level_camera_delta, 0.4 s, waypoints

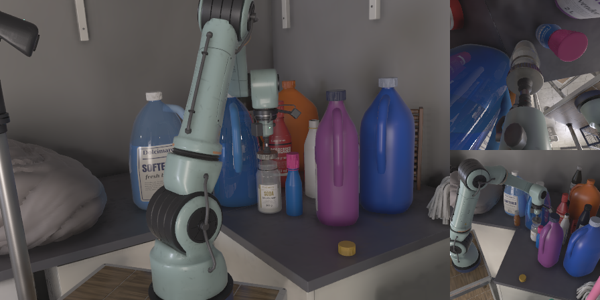R 101 318 1260, -1 100 0, 45 0 -89, 0. Camera 496, -2 23 97, 100 7 0

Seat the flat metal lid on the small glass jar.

R500515500500500500500
